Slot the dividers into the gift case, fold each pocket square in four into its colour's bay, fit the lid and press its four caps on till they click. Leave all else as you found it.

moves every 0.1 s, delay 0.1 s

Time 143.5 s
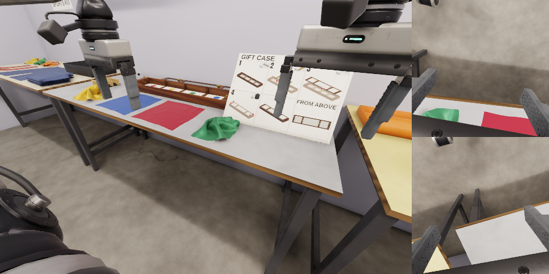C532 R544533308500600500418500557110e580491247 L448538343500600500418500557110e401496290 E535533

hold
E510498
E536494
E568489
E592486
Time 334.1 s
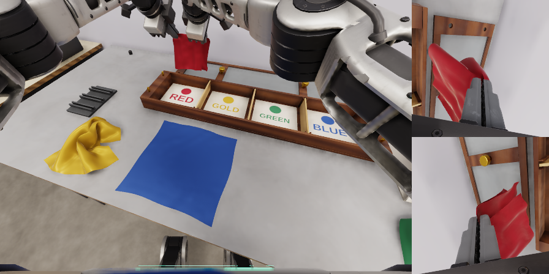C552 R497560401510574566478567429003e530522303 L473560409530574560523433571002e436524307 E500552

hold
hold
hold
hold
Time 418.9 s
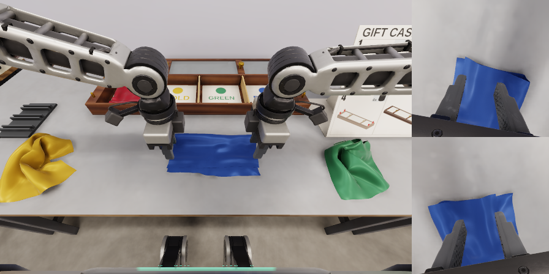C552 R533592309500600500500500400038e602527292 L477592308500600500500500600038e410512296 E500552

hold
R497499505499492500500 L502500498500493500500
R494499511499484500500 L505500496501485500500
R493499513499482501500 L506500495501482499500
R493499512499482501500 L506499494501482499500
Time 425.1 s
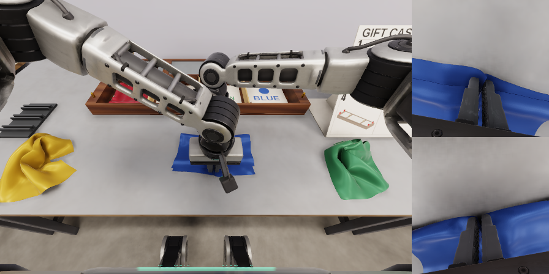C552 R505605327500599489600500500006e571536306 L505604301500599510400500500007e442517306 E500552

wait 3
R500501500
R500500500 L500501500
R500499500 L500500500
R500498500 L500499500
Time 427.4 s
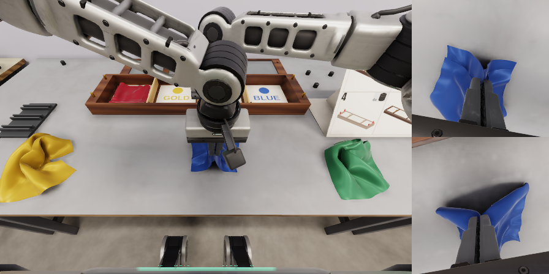C552 R505582329500599489600500500002e571525306 L505582303501599510400501500003e436504302 E500552

R500469503 L500470504
R500470503 L500469504
R500470504 L500469504
R500469504 L500470503e498485493
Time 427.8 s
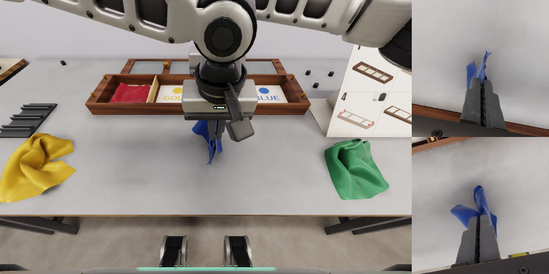C552 R505568330500599489600500500002e570519306 L505568304501599510400501500003e434499300 E500552

R500469504 L500470504
R500471503 L500471504
R500483502 L500483502
L500495500
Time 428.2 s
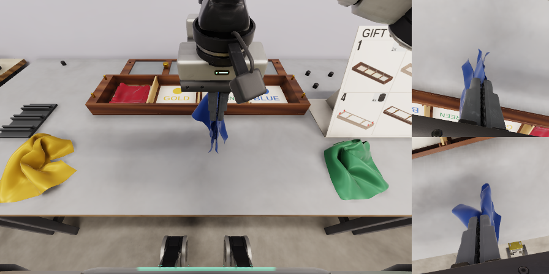C552 R505557332500599489600500500002e569514305 L505557306500599510400500500003e433495297 E500552

L500500500
hold
hold
R500500500
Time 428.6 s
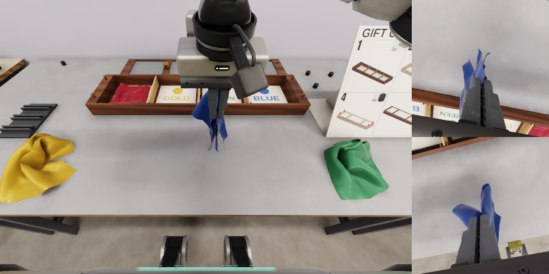C552 R505557332500599489600500500002e568514305 L505557306500599510400500500003e433494297 E500552

hold
hold
hold
hold
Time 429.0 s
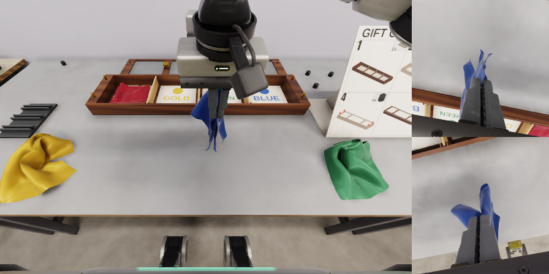C552 R505557332500599489600500500002e568514305 L505557306500599510400500500003e433494297 E500552

hold
hold
hold
hold
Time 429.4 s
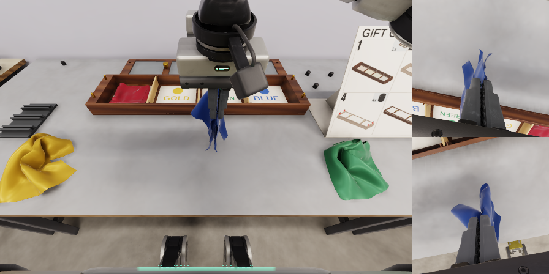C552 R505557332500599489600500500002e568514305 L505557306500599510400500500003e433494297 E500552

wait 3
B501500499
B504500489
B509500471
L502500501 B513499454
R502501501 B517499444
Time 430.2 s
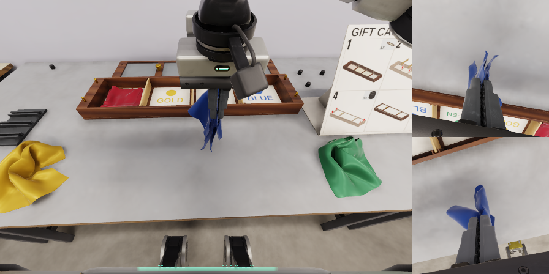C552 R505557332500599489600500500002e569514305 L505557306500599510400501500003e433494297 E500552

R502500500 B518499440
B517499444
B513500456
B508500473
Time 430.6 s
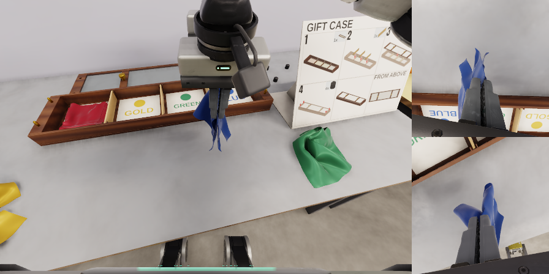C552 R505557331500599489600500500002e569514305 L505557306500599510400500500003e433494297 E500552

R498500499 B502500490
L499500499
hold
L499500500
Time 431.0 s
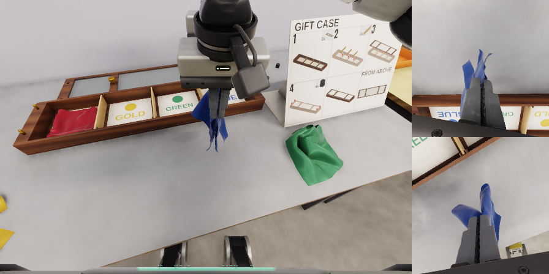C552 R505557331500599489600500500002e569514305 L505557306500599510400500500003e433494297 E500552

R500500501
hold
hold
hold
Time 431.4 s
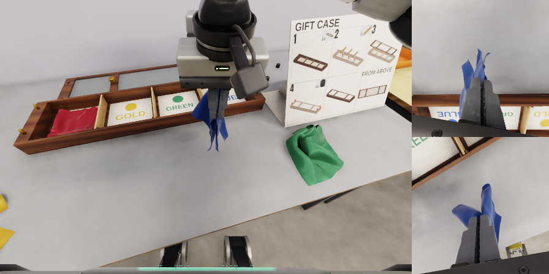C552 R505557332500599489600500500002e568514305 L505557306500599510400500500003e433494297 E500552

hold
hold
hold
hold
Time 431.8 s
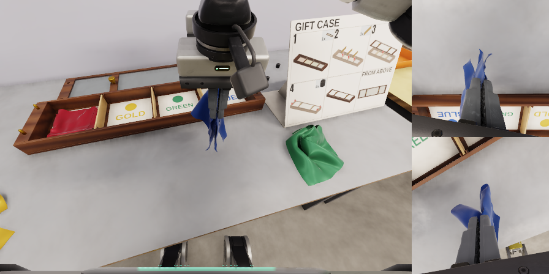C552 R505557332500599489600500500002e568514305 L505557306500599510400500500003e433494297 E500552

hold
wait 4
R506499506502507500500 L500500507502507500500
R512498512503514500500 L501500514503514501500
R515497514504515501500 L501499517504515501500
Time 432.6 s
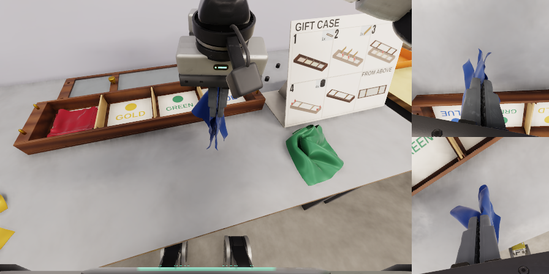C552 R507557334499600492600500490002e571514305 L505557309501599512400500510003e433496298 E500552

R515497515504515501500 L501499517504515501500
R514497514504515501500 L501499517504515501500
R514498513504515501500 L501499518504515501500
R514498513504515501500 L501499518504515501500
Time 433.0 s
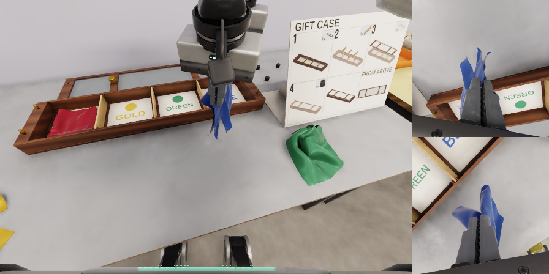C552 R514556340496600498595503468002e576513303 L505557316503598518405497532002e432498299 E500552

R513497513503515501500 L501499518504515501500
R513497513503515501500e509497496 L501499518504515501500
R514498512504515501500e510495495 L501499519503515501500
R514498512504515501500 L502499520504515501500
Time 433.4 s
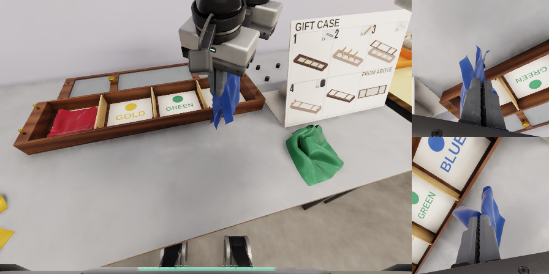C552 R520554346495600505585507447002e580512301 L506556324506597522416493553002e431500300 E500552

R512499512503515501500 L502499520504515501500e500502501
R511498513504515502500 L501499521504515502500
R510498514505515502500 L501499523505514503500
R509499515506514503500 L500500524506514503500
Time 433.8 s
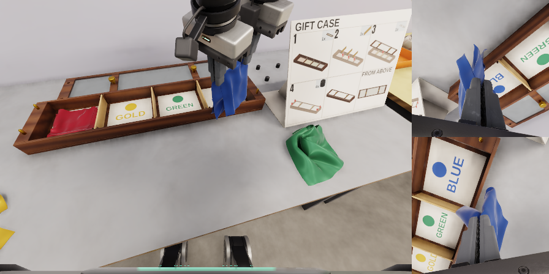C552 R525554352494599512570513430002e583512300 L506556334509596526430487570002e432502301 E500552

R507499517507513503500 L499500526507514503500
R506500519508513503500 L498499529508513503500
R505500520508513504500 L498500530509513504500
R504500521509512505500 L498500530509513504500
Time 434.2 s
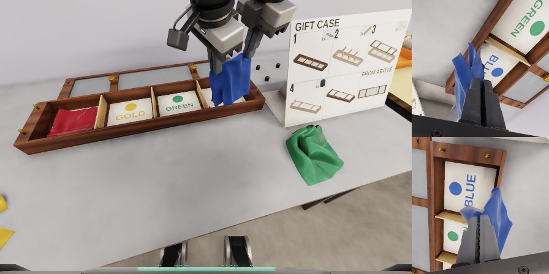C552 R528554360492597525554525419002e585513300 L506556346510593535447475581002e433504302 E500552

R504501521509512505500 L498499530509512505500e504501501
R503502521508512505500 L498499531508512505500e506500501
R502502521508512505500 L499498531508511505500
R501502522508510505500 L497499530509510505500
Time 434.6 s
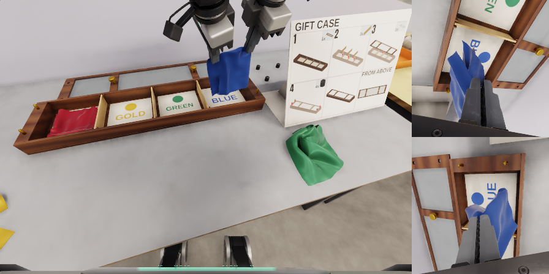C552 R529554369491592538536539415002e586515300 L505555360510589545464461585002e435505302 E500552

R500503523508509505500e498502501 L497500530509509505500
R498503524508507504500 L496502530508507504500
R496503526509505503500 L495503529508504503500
R494505527508503502500 L493503529508503502500
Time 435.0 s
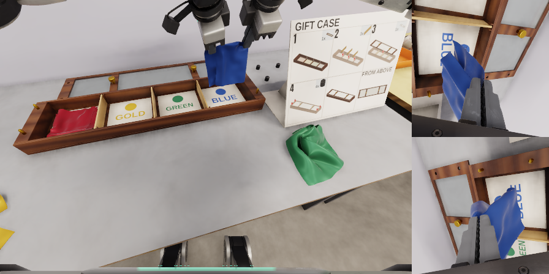C552 R528556380490586550524551417002e583516301 L503556373510583554476449583002e437509304 E500552

R493505527508501502500 L493504529508502501500
R492505528509501501500 L493504528508501501500
R493505529509501501500 L493505528508501501500e504507502
R492505528508501501500 L492505528509501501500e504506502
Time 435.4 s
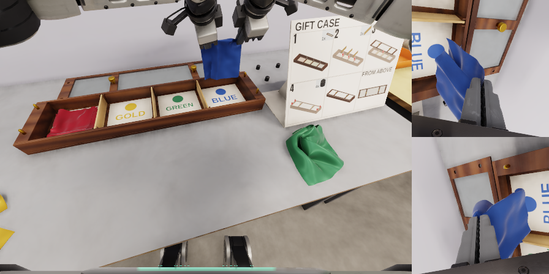C552 R525558393489579560521561424002e577520304 L500558386510577563479439577002e439512305 E500552

R493505526508501501500 L492505526508501501500
R496502516 L496503516505500500500
R499501505 L499500505502500500500
hold
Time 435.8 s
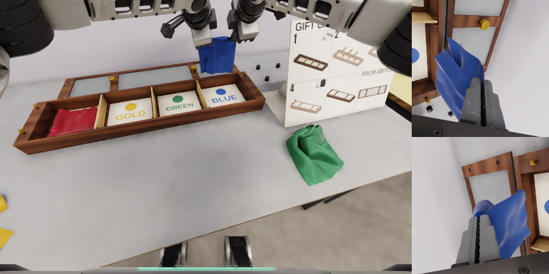C552 R523559400489574566520567428002e572522306 L498559393510571569480433572002e440515306 E500552

hold
hold
hold
R500499500
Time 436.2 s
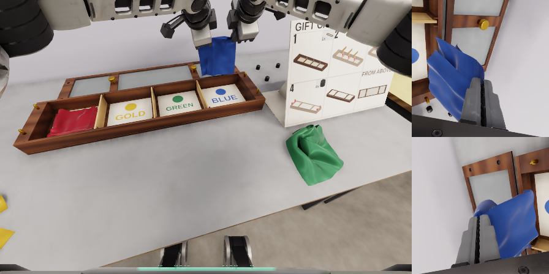C552 R523559400489574566520567428002e572522306 L498559393510571569480433572002e440515306 E500552

R500499500
hold
hold
hold
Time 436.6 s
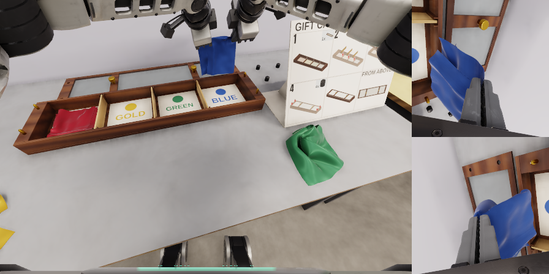C552 R523559400489574566520567428002e572522306 L498559393510571569480433572002e440515306 E500552

hold
hold
hold
hold
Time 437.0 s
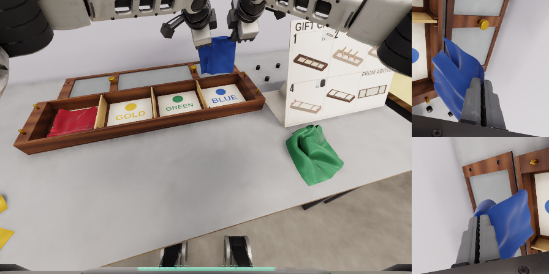C552 R523559400489574566520567428002e572522306 L498559393510571569480433572002e440515306 E500552

hold
hold
hold
hold
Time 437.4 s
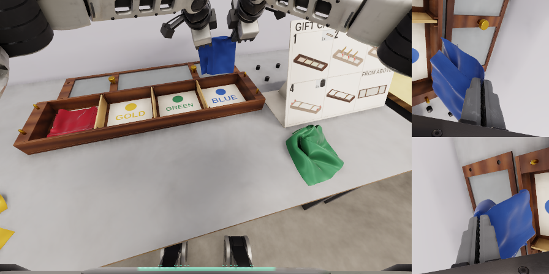C552 R523559400489574566520567428002e572522306 L498559393510571569480433572002e440515306 E500552

hold
hold
hold
hold
R501506497 L501506497499500500500
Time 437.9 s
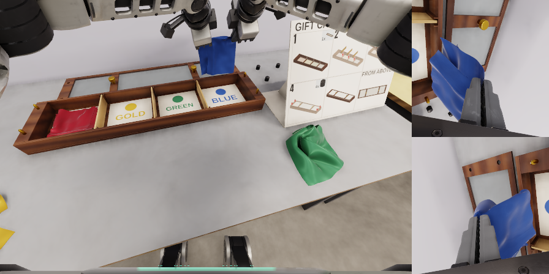C552 R523559400489574566520567428002e572522306 L498559393510571569480433572002e440515306 E500552

R502512495499500500500 L503513494498500500500
R503516494498500499500 L503516493498500499500
R502516494497500499500 L502515494498500499500
R500517496 L501516496498500499500
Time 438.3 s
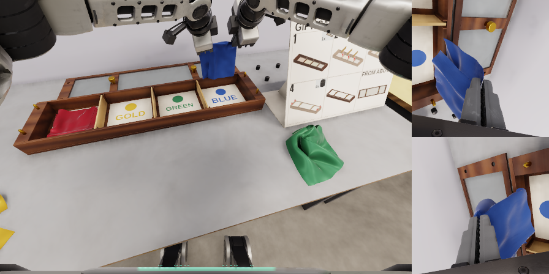C552 R524564398490576564520565427002e574524305 L499565391510573567480435573002e439517306 E500552

R500518498498500500500e499505501 L501518498498500500500
R501518499497500499500e497505501 L500518500498500500500
R501517499e497504501 L500516499498500499500
R500512496498500500500e501503500 L501512495497500499500e500503500
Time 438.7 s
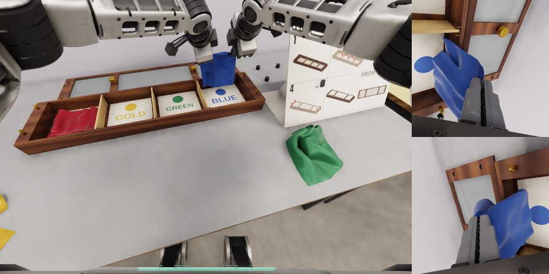C552 R524573397491578561521562424002e573527306 L499572390511575565479438575002e440521307 E500552

R501505492498500500500 L502506492
R503503490498500499500 L503502491498500500500
R504505490497500499500 L502505490497500500500
R504506488497500499500 L503506488497500499500
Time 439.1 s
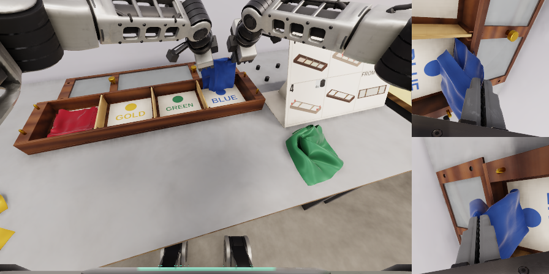C552 R525575393491580559521560423002e576527305 L500575387511577562479441578002e439520307 E500552

R503506485497500499500 L504506485497500499500
R504506484497500499500 L505507484497500499500
R505508484496500499500 L505508484496500499500
R505511484496500499500 L504510483496500499500
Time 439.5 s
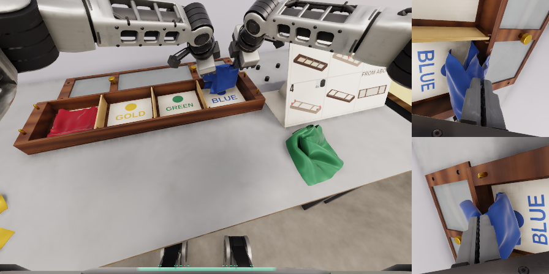C552 R526578387492583555522556420002e580527304 L502578380513580559478445580002e437521306 E500552

R504513483495500499500 L504513483496500499500
R504514484495500499500 L504514484496500499500
R504515484495500499500 L504514485495500499500
R504516485496500499500 L504516486495501499500
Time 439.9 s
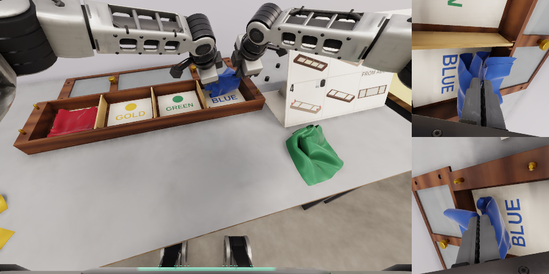C552 R528584380494587550523550416002e584529302 L504584373514583554477450583002e436523306 E500552

R504516487496500499500 L504517487495500499500
R503517489495500499500 L504517488496500499500e500505500
R503517489495500499500 L503517488496500499500e500504500
R503517490496500499500 L503516489496500499500
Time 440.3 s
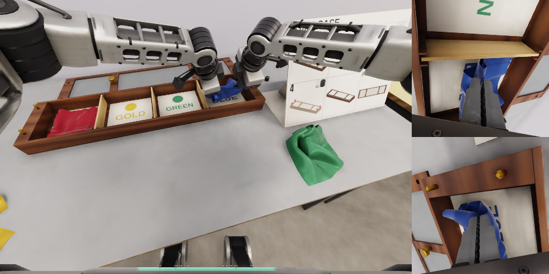C552 R530591374495590544524543413002e585531302 L505591367515586548476456587002e436525307 E500552

R502516491497500499500e502502499 L503516491496500499500
R502515492497500499500 L502516492497500499500
R502514492497500499500 L501515493497500499500
R502509495 L501508495
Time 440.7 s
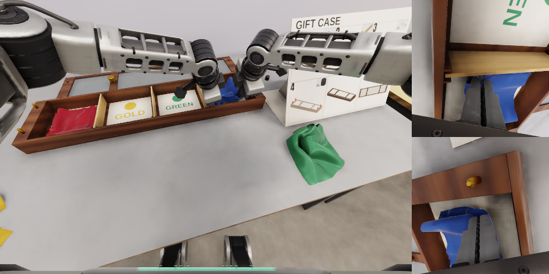C552 R531597370496592539524539411002e586532302 L506597363517589543475461589002e436528307 E500552

R500503499499500500500
hold
hold
R501501498498500499500 L500501499497500499500
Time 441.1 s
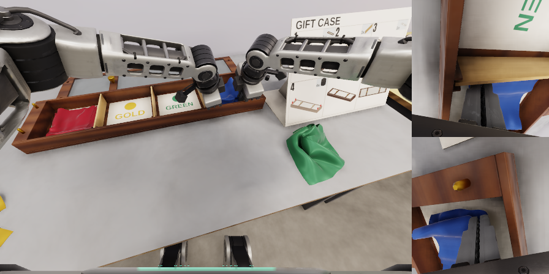C552 R531598369497593538524537410002e586532302 L507598362517589542475462589002e436529307 E500552

R501501497495500499500 L500502498495501498500
R501501497494500499500 L500502498494500499500
R501501496495500498500 L501501497495500499500
R500501497497500499500 L502500497497500499500
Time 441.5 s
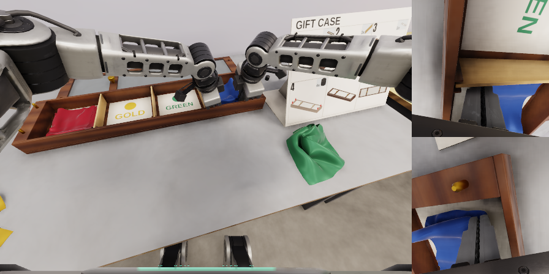C552 R532599368498595532525531408002e584532302 L507599361519592536475469592002e436530307 E500552

hold
hold
hold
R501500500499500499515 L499500500499500500515
R501500501
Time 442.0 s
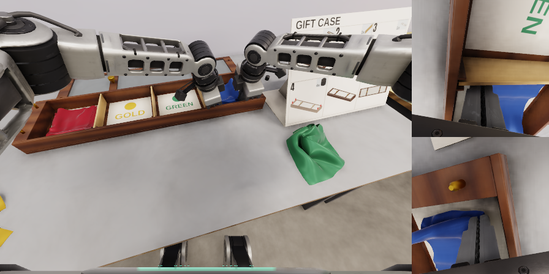C552 R532599368499595530525529408002e583532303 L507599361519592534475471592002e436530307 E500552

R501500501499500500500 L499500501499500500500
R500500500499500500500 L500500501499500499500
R500500500498500499500 L501500500498500499500
R500498500 L500498500
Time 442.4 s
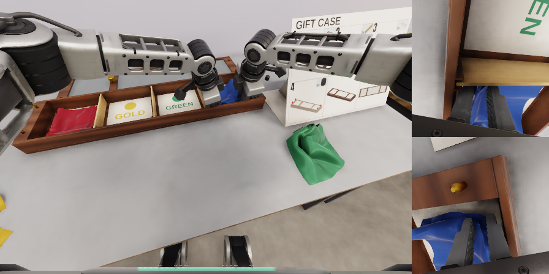C552 R532599368500596528525527407017e582532303 L507599361520592532474473593017e436531307 E500552

R500491499 L500491498
R501483497 L501483497
R501479496 L501479496
R501479495 L501479495
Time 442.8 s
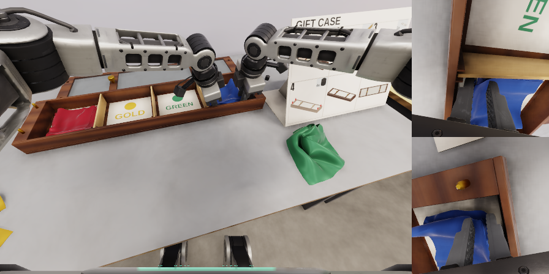C552 R532594367500596527526526407017e584529303 L507594360520593532474474593017e435528307 E500552

R500477491498500500500 L500476491498500500500
R499474487497500499500 L499473487497500499500e493484498
R498472486497500499500 L498472486497500499500e492482497
R498474486496500499500 L498474487497500499500e493485497
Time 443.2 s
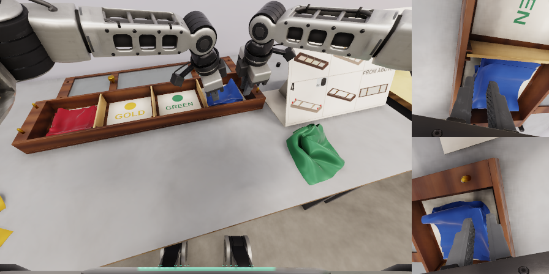C552 R532583362501597525526524406017e586524301 L507583356521593529474477594017e432521306 E500552

R499484492 L499485492
L499495497499500500500
L500500500
hold
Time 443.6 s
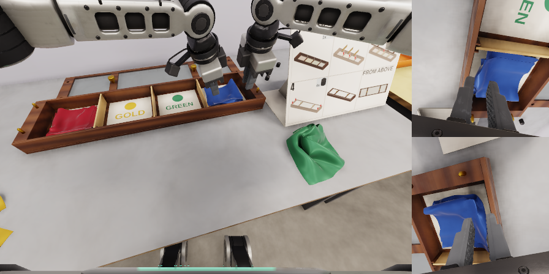C552 R532577360502598522526521406017e586522301 L506577353521594527474479594017e431519305 E500552

R500500497500501500500 L499500497499500500500
R500497485497503501500e507496496 L489495486497500501500
R501494473495506502500e512493493 L478490473495499502500
R501493467494507503500e514494492 L474487467494499503500
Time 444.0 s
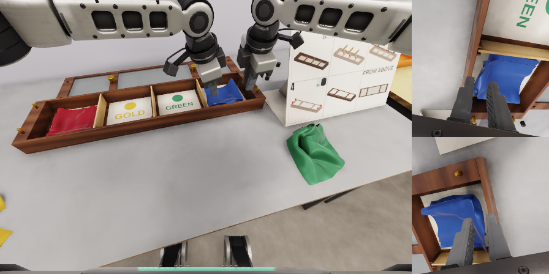C552 R532577355501598519523518404017e588520299 L503576348520595524474482595017e425517303 E500552

R502494466493507503500 L474488467493499503500
R503495468492507502500 L475490470493499503500
R504496470493508502503 L475491471493499503503
R506497473495510502500 L477492474495501502500
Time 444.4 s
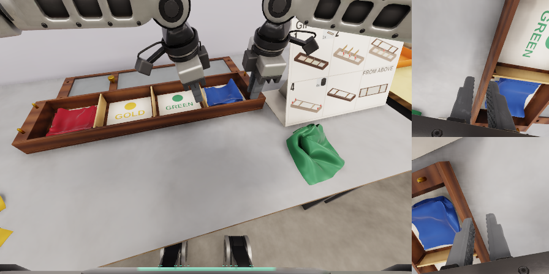C552 R533574341499600509511509401017e595519296 L492571335516598515473490596018e415513299 E500552

R509498476497513501505 L480494477498503501500
R511499479498514500500 L481496479499504501500e480496488
R512500480499515500503 L482496481499505501504e481497488
R513501481499515500500 L482497482499505500500e481498487
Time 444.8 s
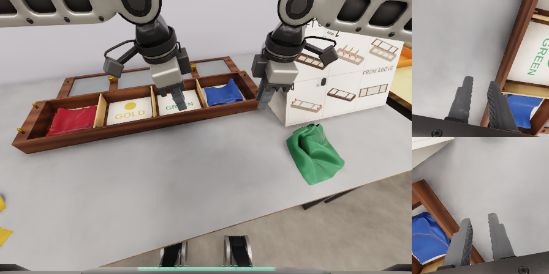C552 R537573330499600506491506401025e601519291 L483568324515598512478492597025e405512294 E500552

R513501482498514500503 L482497482499504500500
R513501482498514500500 L483497483499504500500
R513501482498514500503 L483498483499505500504
R513501482498514500500e514498486 L483498483499505500500
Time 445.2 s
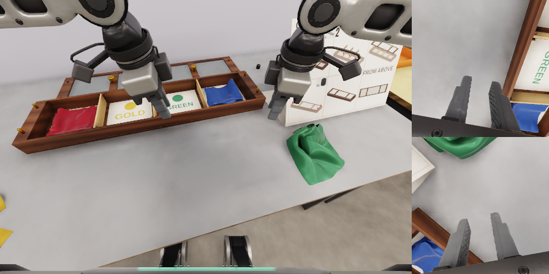C552 R543574322500600504469504405031e607520286 L475567317516598510484493598029e397512287 E500552

R513501481498515500500 L483497483499504500503
R513501481498515500500 L483497482499504501500
R514501482499514500505 L483497482499505501500
R514503483499514500500 L483497483499505500500
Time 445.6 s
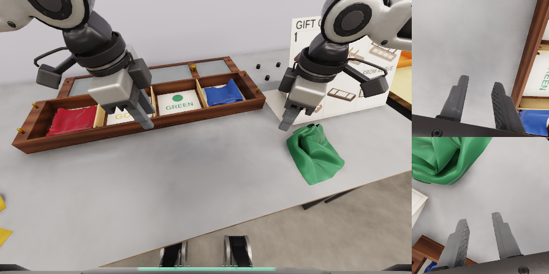C552 R549574314500600501449501414036e613520279 L468566309516598507491494599031e389514280 E500552

R514504483498515501500 L483497483499504500504
R515506484499515501500 L483497483499504500500
R515508486500515500500 L484498484499504500500
R516510487500516499500 L490499490
